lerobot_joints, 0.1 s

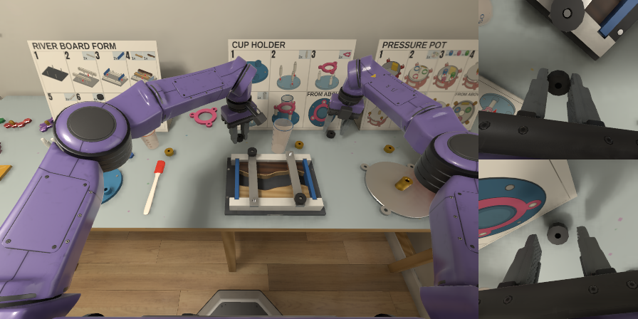R joints 96 30 75 41 70 104 -5, 668 -338 41, -1 0 -100, -31 -95 0, 48. L joints 104 1 67 52 86 98 -135, 601 1 66, -1 0 -100, -47 88 0, 28. Torso joints 685. Base. Head 0 52. Camera 126 0 545, 62 0 -78, 0 -100 0
{"right_j1.pos": 95.6, "right_j2.pos": 30.1, "right_j3.pos": 74.8, "right_j4.pos": 41.0, "right_j5.pos": 70.3, "right_j6.pos": 103.7, "right_j7.pos": -4.7, "right_grip.pos": 51, "left_j1.pos": 104.5, "left_j2.pos": 1.0, "left_j3.pos": 66.6, "left_j4.pos": 52.5, "left_j5.pos": 86.1, "left_j6.pos": 98.0, "left_j7.pos": -135.2, "left_grip.pos": 30, "t1.pos": 685.4, "forward.pos": 0.0, "left.pos": 0.0, "turn_left.pos": 0.0, "pan.pos": 0.1, "tilt.pos": 51.5}

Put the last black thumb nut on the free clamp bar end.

{"right_j1.pos": 94.8, "right_j2.pos": 30.0, "right_j3.pos": 75.0, "right_j4.pos": 40.8, "right_j5.pos": 70.4, "right_j6.pos": 102.9, "right_j7.pos": -4.0, "right_grip.pos": 51, "left_j1.pos": 104.5, "left_j2.pos": 1.0, "left_j3.pos": 66.6, "left_j4.pos": 52.4, "left_j5.pos": 86.1, "left_j6.pos": 98.0, "left_j7.pos": -135.2, "left_grip.pos": 0, "t1.pos": 685.3, "forward.pos": 0.0, "left.pos": 0.0, "turn_left.pos": 0.0, "pan.pos": 0.0, "tilt.pos": 51.5}
